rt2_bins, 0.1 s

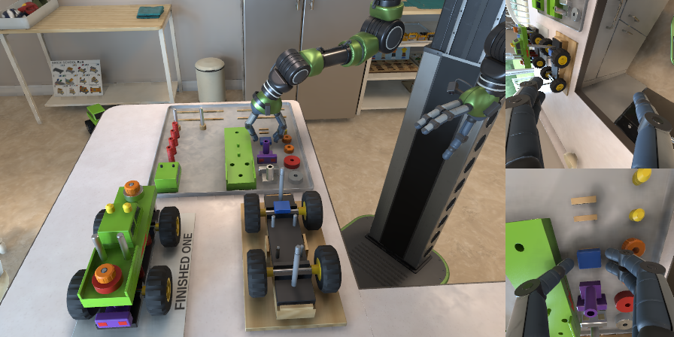R 438 -295 947, -1 0 -100, -81 58 0, 46, tips 0 -32 146, 12 31 147, -12 31 147. L 298 141 1100, 65 -24 -72, -68 25 -69, 126, tips 0 75 145, 12 -74 147, -12 -74 147. Base. Camera 1054 405 1567, -49 -61 -63, -78 63 0

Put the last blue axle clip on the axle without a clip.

0 128 128 127 128 128 128 163 128 128 128 128 128 128 128 128 128 128 128 128 128 128 128 0 128 128 128 128 128 128 128 128 128 128 128 128
